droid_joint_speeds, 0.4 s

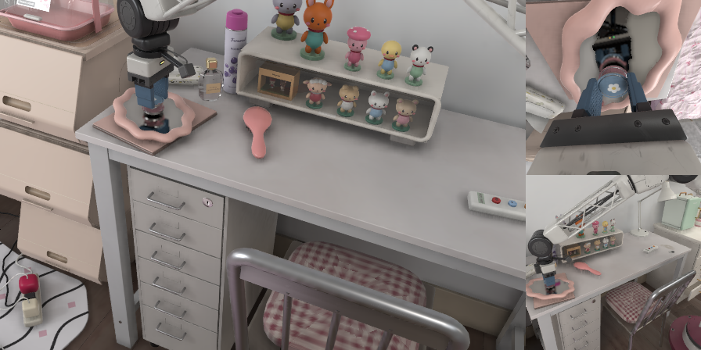R joints -17 44 15 65 0 56 -23, 1065 329 62, 0 0 -100, -64 77 0, 41. Camera 75 593 618, 70 -39 -60, -44 -90 8

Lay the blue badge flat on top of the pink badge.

[0.00, 0.02, 0.01, 0.00, 0.00, -0.03, 0.00, 0.61]
